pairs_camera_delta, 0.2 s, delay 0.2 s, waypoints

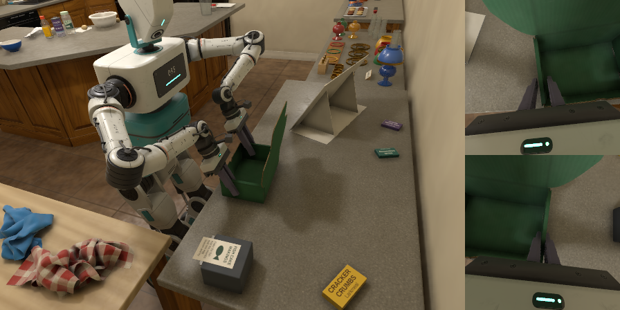R 12 126 1092, 48 79 39, -33 57 -75, 9. L 84 -21 1260, 47 79 39, -33 57 -75, 26. Base. Camera 781, -7 -81 -59

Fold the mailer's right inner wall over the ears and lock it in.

R: position x=+0 y=+4 z=+3 rotation rx=+0.3 ry=-0.3 rz=+0.6 grip=-1 | L: position x=-15 y=-44 z=-57 rotation rx=+0.4 ry=+0.0 rz=+0.2 grip=-6 | base forward=+0 left=+0 turn_left=+0.0
